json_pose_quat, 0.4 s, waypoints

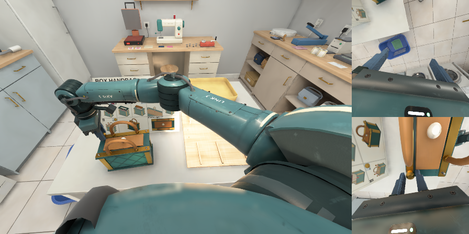R 520 73 149, 1 0 -100, -99 14 -1, 27. L 475 377 426, 0 0 -100, -61 79 0, 110. Base. Head -29 46. Camera 100 -39 574, 61 -34 -72, -49 -87 0
{"right": {"position": [0.520, 0.073, 0.149], "rotation": [0.001, -0.655, 0.756, -0.004], "gripper": 0.027}, "left": {"position": [0.475, 0.377, 0.426], "rotation": [0.001, -0.324, 0.946, -0.002], "gripper": 0.110}, "base": [0.000, 0.000, 0.000], "head": [-0.510, 0.801]}

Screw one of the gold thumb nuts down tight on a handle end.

{"right": {"position": [0.521, 0.073, 0.150], "rotation": [0.002, -0.772, 0.636, -0.004]}, "left": {"position": [0.476, 0.376, 0.426]}, "head": [-0.508, 0.801]}
